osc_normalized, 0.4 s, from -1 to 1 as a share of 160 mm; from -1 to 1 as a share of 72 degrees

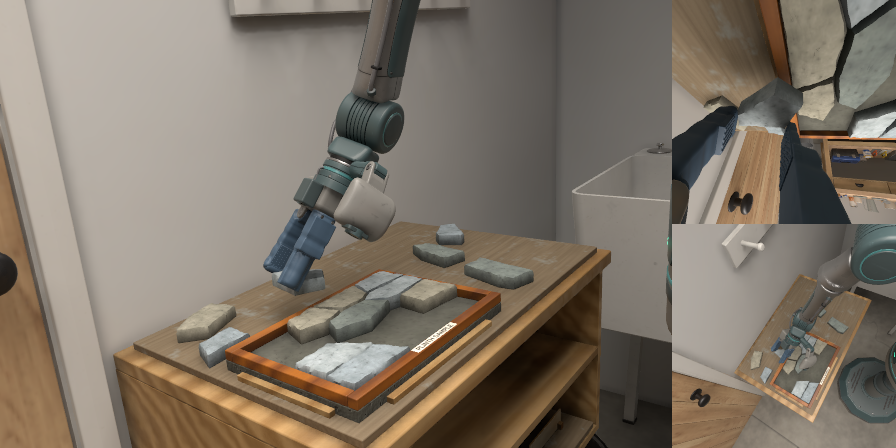R 592 271 96, 20 58 -79, -91 42 7, 56. Base. Camera 2 836 397, 63 -72 -27, -77 -64 -9

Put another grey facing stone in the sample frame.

[-0.690, 0.079, -0.053, 0.000, 0.003, 0.426, -0.03, 0.000, 0.000, 0.000]
